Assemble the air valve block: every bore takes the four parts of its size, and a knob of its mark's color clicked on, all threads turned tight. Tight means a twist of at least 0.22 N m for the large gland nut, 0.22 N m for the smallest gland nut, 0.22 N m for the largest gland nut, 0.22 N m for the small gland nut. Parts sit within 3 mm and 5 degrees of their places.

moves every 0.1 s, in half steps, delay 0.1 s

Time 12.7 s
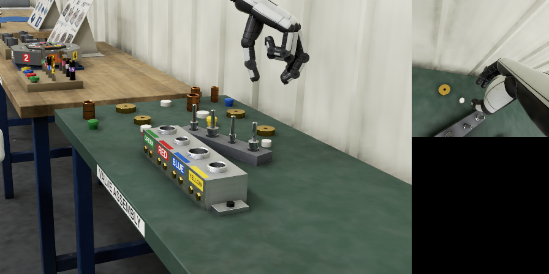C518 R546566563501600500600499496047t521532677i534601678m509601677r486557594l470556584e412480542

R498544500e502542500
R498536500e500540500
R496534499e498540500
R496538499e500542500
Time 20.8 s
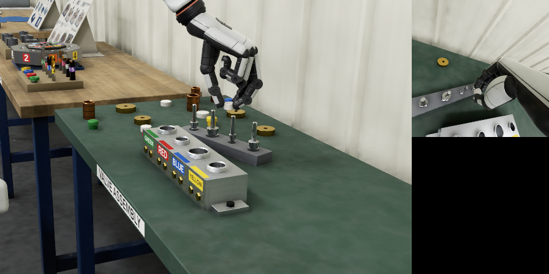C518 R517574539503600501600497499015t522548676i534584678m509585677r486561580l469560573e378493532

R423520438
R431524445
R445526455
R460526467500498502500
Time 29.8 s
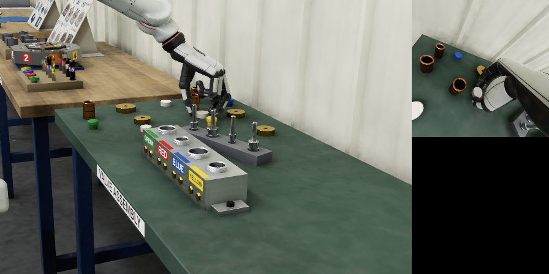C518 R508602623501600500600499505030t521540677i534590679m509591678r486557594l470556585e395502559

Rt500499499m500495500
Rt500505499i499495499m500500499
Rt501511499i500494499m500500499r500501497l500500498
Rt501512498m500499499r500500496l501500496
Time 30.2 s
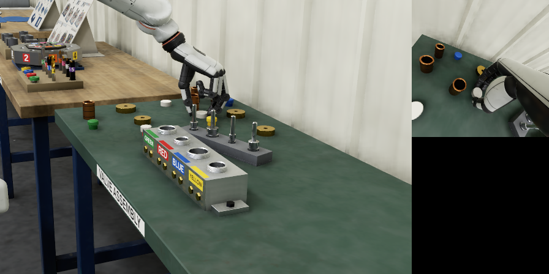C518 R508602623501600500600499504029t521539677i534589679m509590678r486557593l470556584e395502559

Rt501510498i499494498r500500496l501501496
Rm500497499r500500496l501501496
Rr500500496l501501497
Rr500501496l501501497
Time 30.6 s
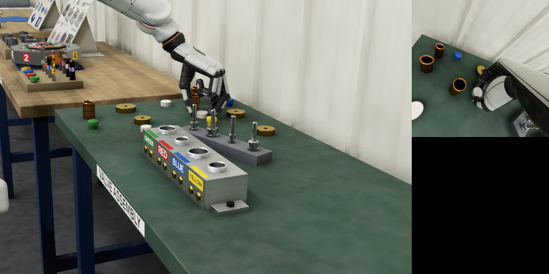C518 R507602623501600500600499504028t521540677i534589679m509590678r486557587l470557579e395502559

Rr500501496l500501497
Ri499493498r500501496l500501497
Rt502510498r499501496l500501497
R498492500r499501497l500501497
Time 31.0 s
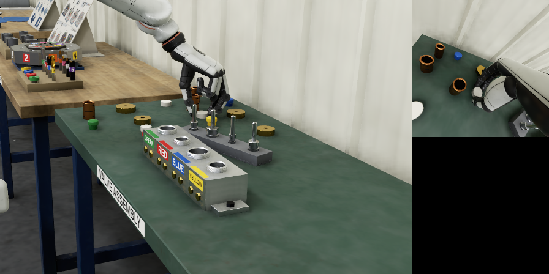C518 R507602623501600500600499504028t521540677i534589679m509590678r486558583l470558575e395502559

R498484498m500496499r499502498
R499466494r500502498
R500448486
R498432466t501511497i498492498r500502499l500500499
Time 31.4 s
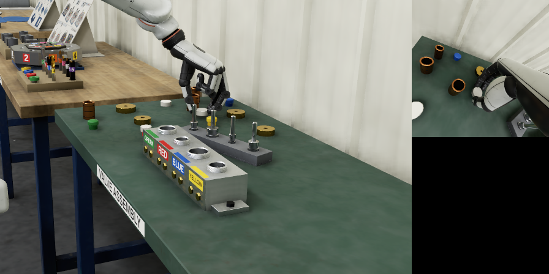C518 R507595621501600500600499504027t521540677i534589679m509589678r486560580l469559573e393501557

R497428445t501512497
R498432425
R498442409500502502500i499492498
R497454397
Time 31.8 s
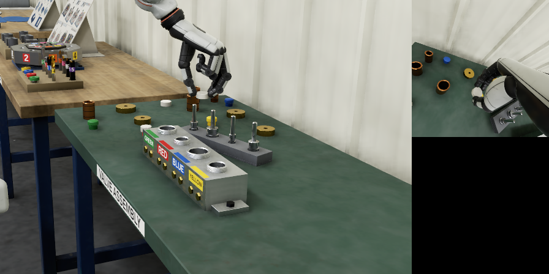C518 R507581606501600500600499504027t521541677i534589679m509589678r486561579l469559572e386496548

R496464393
R496474391
R496480389498502500500
R496486389
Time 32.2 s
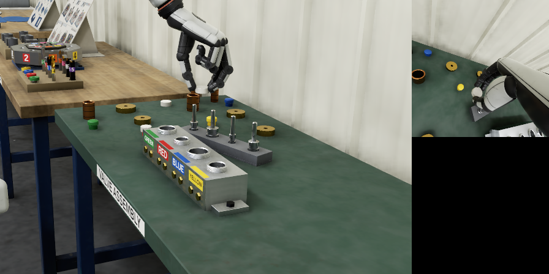C518 R507575582501600501600499503027t521541677i534589679m509589678r486561579l469559572e378493540

R496490389500502500500
R496494389
R496498389
R496500391498502502500
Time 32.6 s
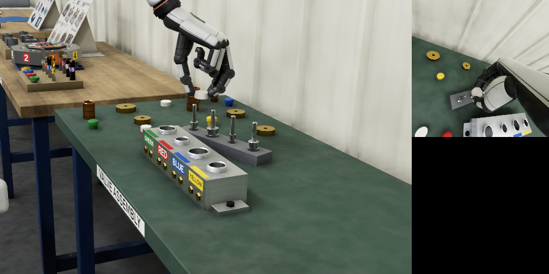C518 R507574561501600501600499503027t521541677i534589679m509589678r486561579l469559572e373492535

R496504389
R496506391498502500500
R496508389
R496510389498502500500
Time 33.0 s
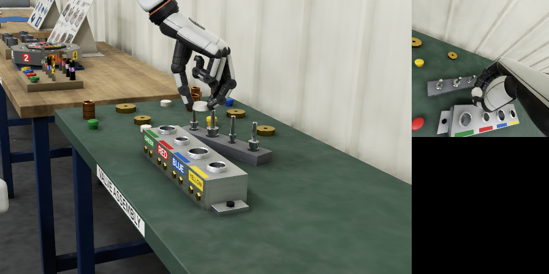C518 R507575537501600501600499502027t521541677i534589679m509589678r486561579l469559572e372491532

R495514395
R497516401
R497518411
R497518427498502500500
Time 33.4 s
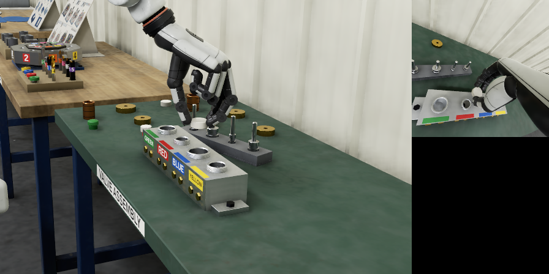C518 R506579512501600501600499501027t521541677i534589679m509589678r486561579l469559572e375492529

R497516445
R497512463
R499508480
R499506492
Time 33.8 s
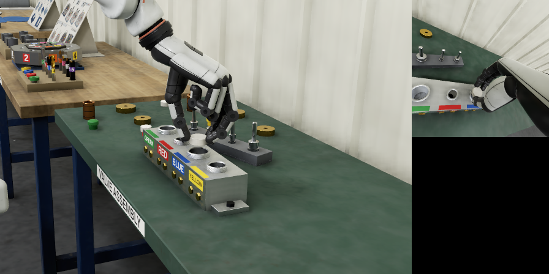C518 R506582503501600500600499501027t521541677i534589679m509589678r486561579l469559572e377492527

R498504498t503511497m500496498
hold
hold
hold
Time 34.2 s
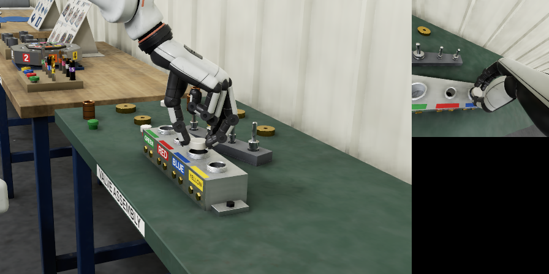C518 R506583503501600500600499500027t522540677i534589679m509589677r486561579l469559572e377492527

hold
hold
R499500504
hold
hold
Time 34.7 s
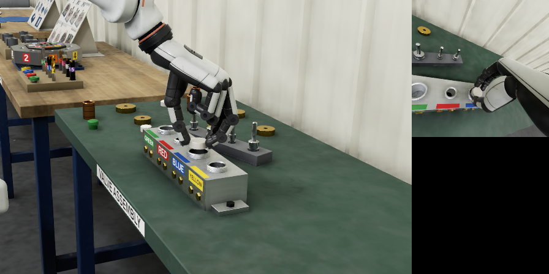C518 R506583503501600500600499500027t522540676i534589679m509589677r486561579l469559572e377492527

hold
R498502502t501511498
R500506502
R500508502
R500510502
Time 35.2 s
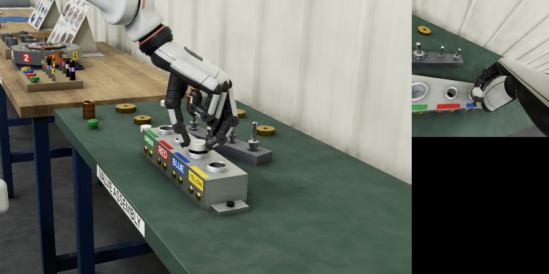C518 R506585503501600500600499500027t522540677i534588679m509589677r486561579l469559572e377493527

R498508502
R498504500
hold
hold
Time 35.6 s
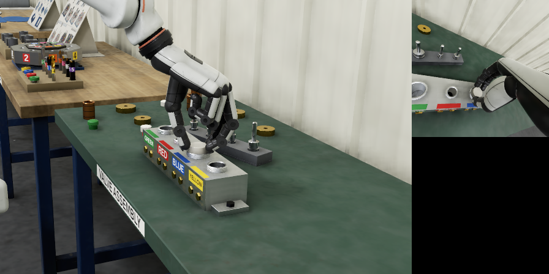C518 R506585503501600500600499500027t521540677i534588679m509589677r486561579l469559572e378493527

hold
R498502502502498500500t501506499i499496499m500499500
R498504502t500499500i500499500m500499500
R500504502500498500500i500501500m500501500
Rt500499500i500502500m500502500
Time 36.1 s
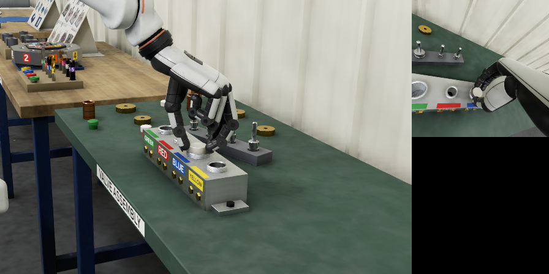C518 R506585503501600500600499501029t521538677i534588679m509588677r486561579l469559572e378493527

R498504502t500499500i500503500m500504501
Rt500498500i500503500m500505501
Rt500494500i500510500m500511502r500497504l501498505
Rt500496499i499508499m500513502r500498504l500498504
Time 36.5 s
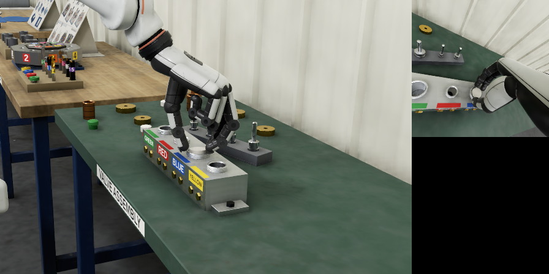C518 R506586503501600500600499502034t521536677i534592679m509589676r486561580l469559572e378493527

R500502502t500499499i499505499m500513502r500497509l501498508
Rm500502501r500499506l501499505
Rm500497500l501500503
Rt500501500i500499500r500500503l500500502
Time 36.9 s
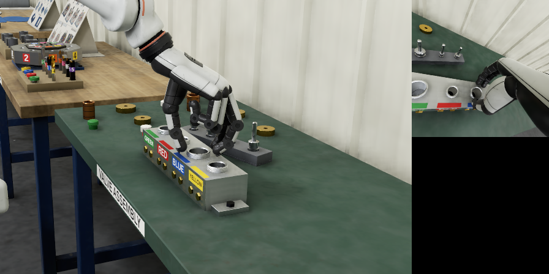C518 R506586503501600500600499502045t521534676i533599678m509600678r486558589l469556580e378493527

R498494502t500498500i500502500m500501499r500500503l500500502
R498490502m500502500r500500503l500500502
R496482512r500500503l501500502
R495472526r500499502
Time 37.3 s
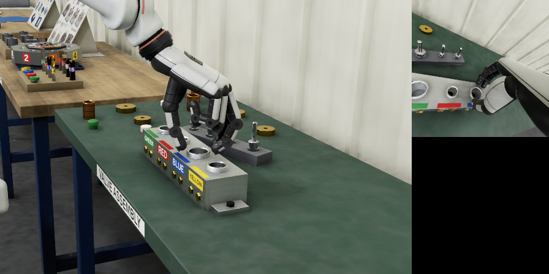C518 R506584504501600500600499502048t521532676i533601678m509601678r486558593l469556583e377493527

R492466547l501499502
R487466571
R482474592
R480478604
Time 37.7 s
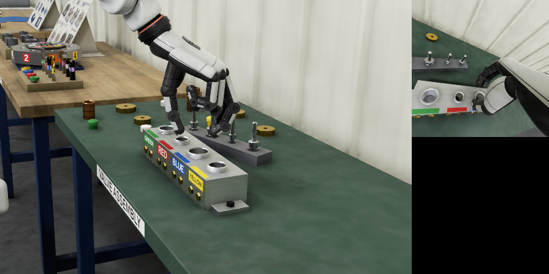C518 R504578516501600500600499502048t521532676i533601678m509601678r486557594l470555585e370491531

R480486608
R482490609
R482494609
R480496610
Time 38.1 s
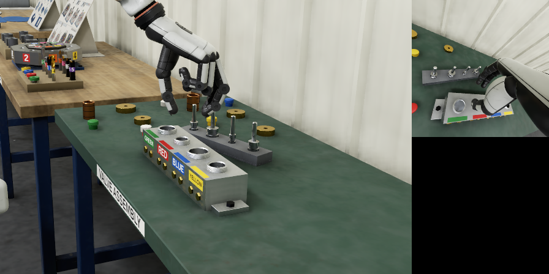C518 R500576539502600500600498502048t521532676i533601678m509601678r486557594l470555585e364491533

R479500612
R480500610
R482502609
R482504611
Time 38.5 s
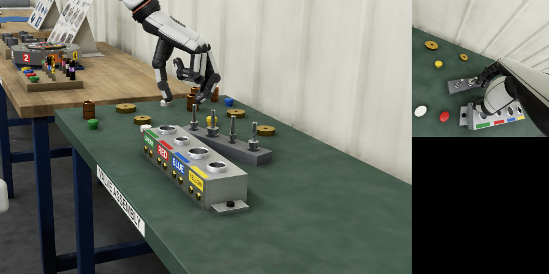C518 R495576566501600500600499502048t521532676i533601678m509601678r486557594l470555585e364491534

R480506610
R480508608
R480510608
R482512611
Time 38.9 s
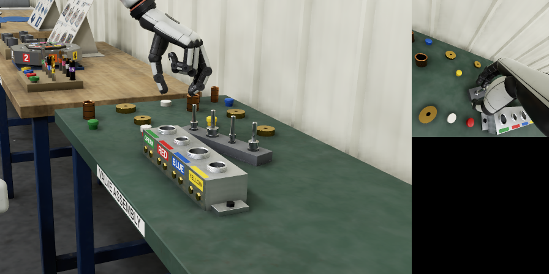C518 R491578590501600500600499502048t521532676i533601678m509601678r486557594l470555585e368491537

R482512609
R482514609
R480518606
R480520606
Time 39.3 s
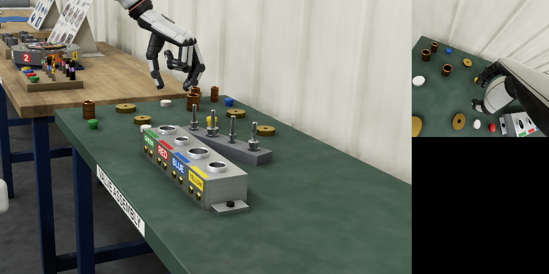C518 R486581614501600500600499502048t521532676i533601678m509601678r486557594l470555585e375493545

R480522604
R482526605
R483530597
R483532588
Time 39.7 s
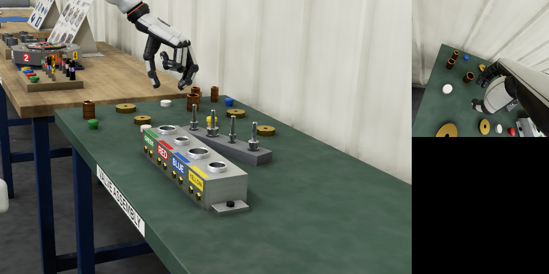C518 R482587637501600500600499502048t521532676i533601678m509601678r486557594l470555585e381497557

R487534573
R489534553
R494530531
R496522516
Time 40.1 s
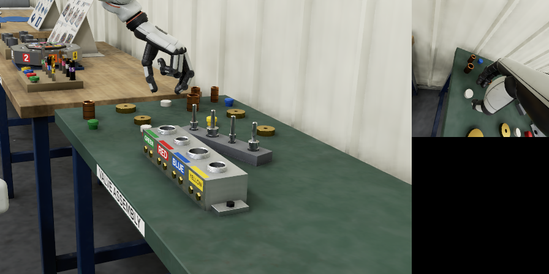C518 R480594649501600500600499502048t521532676i533601678m509601678r486557594l470555585e385501566

R499514504
R498508500500500500500
hold
hold
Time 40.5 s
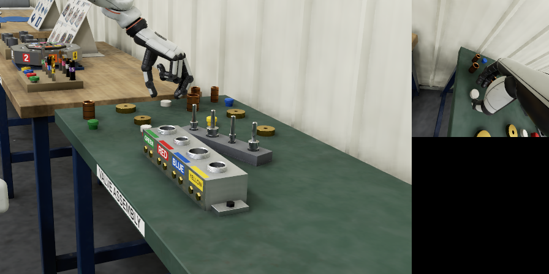C518 R480597651501600500600499502048t521532676i533601678m509601678r486557594l470555585e386502567

hold
hold
R501498496
R501498494
hold
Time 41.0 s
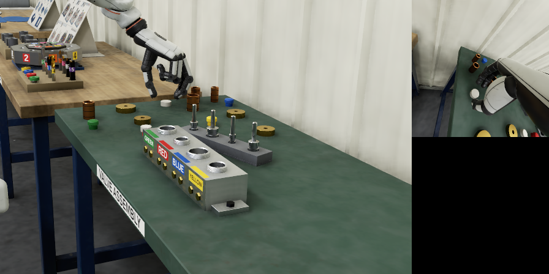C518 R480597650501600500600499502048t521532676i533601678m509601678r486557594l470555585e386502567

hold
hold
R500512498t500504500i500496500m500495500
R500524498
R501524496i500496500m500495500
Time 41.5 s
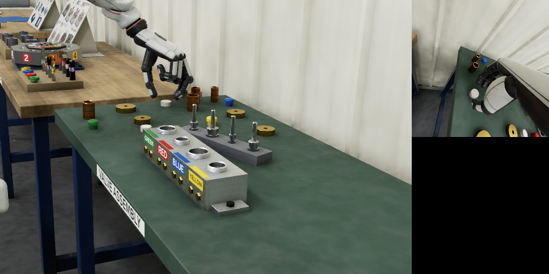C518 R480599650501600500600499502044t521534676i533599678m509598678r486557594l470555585e386502567

R500514498t500503500i500496500m500495500
Ri500496500m500495500
Rt500503500i500496500m500495500
Rt500503500i500495500m500495500
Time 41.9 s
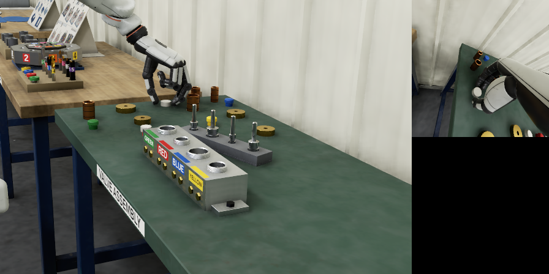C518 R480602650501600500600499502033t521538676i533593678m509591678r486557594l470555585e387502568

Rt500503500i500495500m500495500
Rt500503500i500495500m500495500
Rt500504500i500495500m500494500
Rt500499500i500498500m500498500
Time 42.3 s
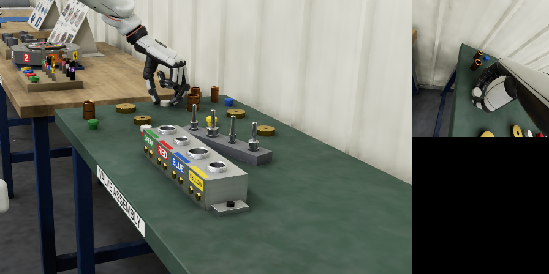C518 R480602650501600500600499502026t521540676i534588678m509586678r486557594l470555585e387502568

Rt500503499m500499498r500500499l500500499
Rt501508498i500498499m500498498r500501496l500501497
Rt501511498i499497499m500496498r500500496l501501496
Rr500500496l501501496
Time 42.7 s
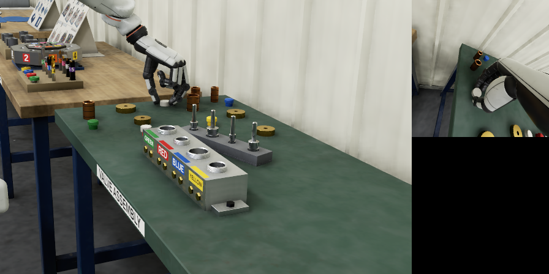C518 R480602650501600500600499502024t521541676i534587678m509585678r486558591l470556583e387502568

Ri499495498m500495498r500500496l501501496
Rt501509498r500500496l501501497
Rr500501496l500501497
Rr500501496l500501497
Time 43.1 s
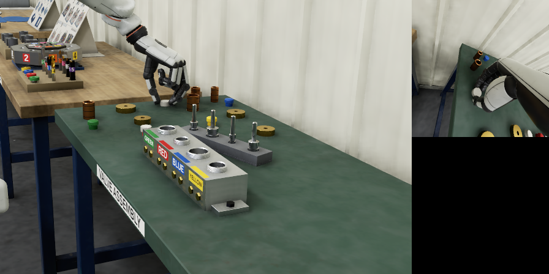C518 R480602650501600500600499502023t521541676i534587678m509585677r486557586l470557578e387502568

R501496494
R500490488t501510498r499501496l500501497
R502484472
R502478454
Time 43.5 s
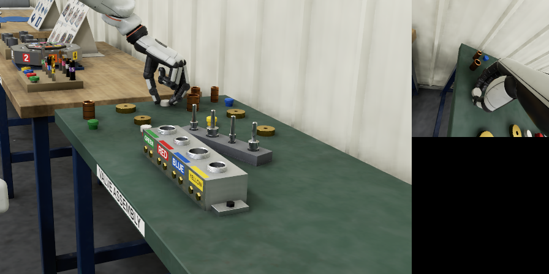C518 R480601649501600500600499502023t521541676i534587678m509585677r486559581l469559574e386501566

R504474434r500502498l500501499
R505474418
R506474404
R507474396
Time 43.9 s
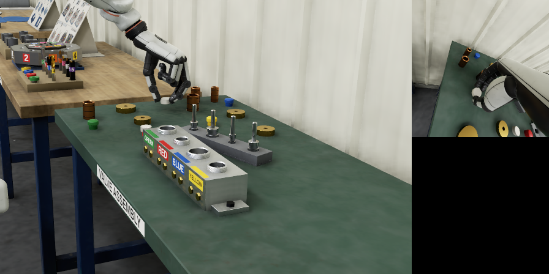C518 R481596634501600500600499502023t521541676i534587678m509585677r486560579l469560573e380496555

R506474394
R505476396
R506478394
R508480392
